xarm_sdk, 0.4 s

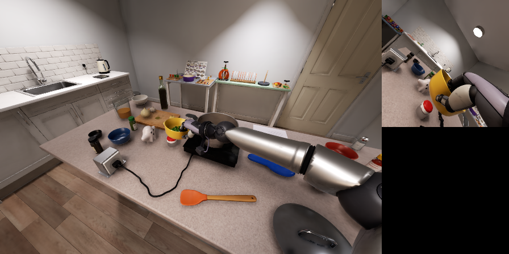R 505 232 1124, 12 52 -85, 30 79 53, 0, tips 15 33 103, 18 44 105, 4 39 104, -10 39 102. Base. Head 23 35. Camera 132 34 1467, 75 32 -58, 39 -92 0
arm.set_servo_cartesian([504.7, 231.9, 1124.3, 148.0, -3.6, 161.3])
arm.set_gripper_position(0)
arm.move_thumb(14.9, 32.9, 102.9)
arm.move_index(17.6, 44.4, 104.9)
arm.move_middle(3.7, 39.0, 103.5)
arm.move_ring(-9.8, 38.7, 101.8)
base.move(0.0, 0.0, 0.0)
head.move(23.3, 35.4)

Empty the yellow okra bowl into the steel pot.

arm.set_servo_cartesian([560.4, 213.7, 1171.7, 147.9, -11.7, 142.0])
arm.move_thumb(13.9, 67.9, 80.9)
arm.move_index(15.8, 20.3, 90.5)
arm.move_middle(4.5, 29.2, 96.8)
arm.move_ring(-9.1, 34.6, 98.8)
base.move(0.0, 0.1, 0.0)
head.move(23.2, 35.4)
